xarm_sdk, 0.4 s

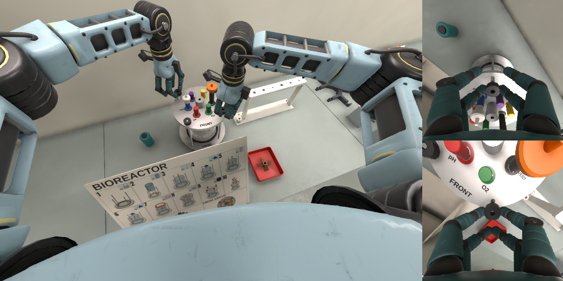R 437 -124 222, 0 -1 -100, 75 -66 0, 20, tips 19 -18 131, 19 18 131, -19 5 127, -19 -8 127. L 573 55 222, 0 0 -100, 85 -53 0, 34, tips 18 25 131, 19 -25 131, -19 -18 130, -19 18 130. Base. Camera 119 -12 629, 47 -8 -88, -17 -99 0
right.set_servo_cartesian([437.5, -124.4, 221.7, 179.9, 0.3, 48.4])
right.set_gripper_position(152)
right.move_thumb(18.7, -18.0, 130.8)
right.move_index(18.6, 18.1, 131.2)
right.move_middle(-18.6, 4.9, 127.0)
right.move_ring(-18.6, -7.6, 127.0)
left.set_servo_cartesian([573.3, 54.6, 221.9, -179.9, 0.1, 58.3])
left.set_gripper_position(262)
left.move_thumb(18.2, 25.4, 130.9)
left.move_index(18.6, -25.1, 130.6)
left.move_middle(-18.6, -17.8, 130.4)
left.move_ring(-18.6, 18.0, 130.3)
base.move(0.0, 0.0, 0.0)

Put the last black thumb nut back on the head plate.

right.set_servo_cartesian([442.6, -118.4, 211.7, 179.8, 0.2, 48.4])
right.set_gripper_position(39)
right.move_thumb(18.6, -8.0, 127.1)
right.move_index(18.6, 1.0, 124.9)
right.move_middle(-18.6, 1.0, 125.1)
right.move_ring(-18.6, -3.1, 124.9)
left.set_servo_cartesian([575.1, 57.8, 211.9, -179.9, 0.1, 58.3])
left.move_thumb(18.2, 25.5, 130.9)
left.move_index(18.6, -25.2, 130.6)
left.move_middle(-18.6, 5.4, 119.7)
left.move_ring(-18.6, -5.1, 119.6)
